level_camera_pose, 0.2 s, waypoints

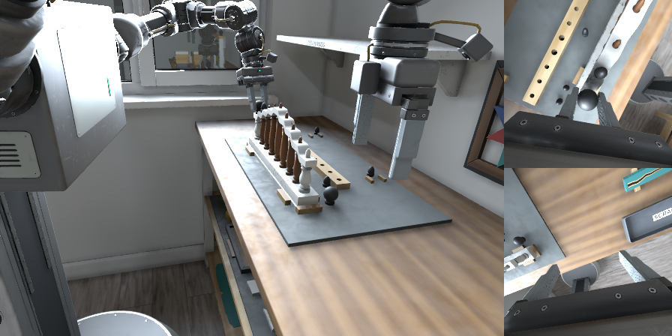R 172 152 410, 0 100 0, 8 0 -100, 110. L 32 250 1058, 17 94 -30, -86 0 -50, 33. Base. Camera 1187, 1 41 91, 100 -3 0
R543538353500600500508500400110 L508562514517594470414500450033 B500500500

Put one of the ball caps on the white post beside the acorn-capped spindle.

L508562514517594470414500450052
